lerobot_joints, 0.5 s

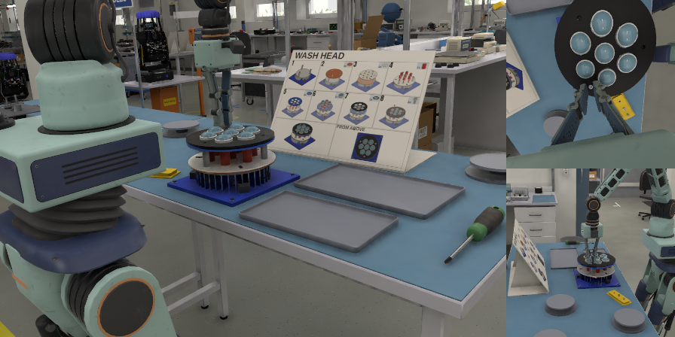R joints -44 28 -31 117 22 40 82, 435 133 140, 0 0 -100, -99 -12 0, 15. Torso joints 439. Base. Camera -334 -738 371, 67 68 -30, 70 -71 -6
{"j1.pos": -44.4, "j2.pos": 28.5, "j3.pos": -31.2, "j4.pos": 117.0, "j5.pos": 22.4, "j6.pos": 40.2, "j7.pos": 82.1, "grip.pos": 11, "t1.pos": 439.4, "forward.pos": 0.0, "left.pos": 0.0, "turn_left.pos": 0.0}

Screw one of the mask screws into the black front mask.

{"j1.pos": -32.1, "j2.pos": 26.0, "j3.pos": -16.4, "j4.pos": 116.9, "j5.pos": 11.5, "j6.pos": 38.7, "j7.pos": 26.0, "grip.pos": 11, "t1.pos": 439.5, "forward.pos": 0.0, "left.pos": 0.0, "turn_left.pos": 0.0}
